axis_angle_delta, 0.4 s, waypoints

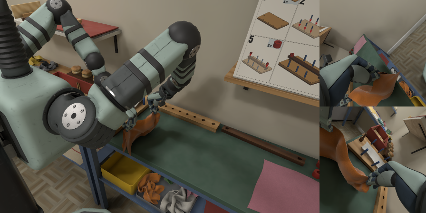R 475 -117 120, 1 1 -100, 9 100 1, 0, tips 11 35 106, 18 45 106, 2 41 105, -11 38 102. L 307 -108 138, -1 0 -100, -11 99 0, 0, tips 13 -33 105, 19 -41 105, 4 -40 106, -11 -39 102. Base. Camera -155 -554 694, 68 44 -58, 55 -83 2

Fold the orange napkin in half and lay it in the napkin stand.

right position: 1.2 0.6 1.4; rotation: -0.01 -0.10 0.99 3.8; gripper: 0.1; thumb: 0.5 3.2 -1.5; index: -0.1 -1.9 -0.9; middle: 0.2 -0.8 -0.4; ring: 0.0 0.0 0.0
left position: 0.1 0.0 0.3; rotation: -0.01 -0.09 -1.00 4.5; thumb: 0.3 -2.7 -1.4; index: -0.3 1.4 -0.6; middle: 0.0 0.9 -0.5; ring: 0.0 0.0 0.0
base: 0.0 0.0 0.0
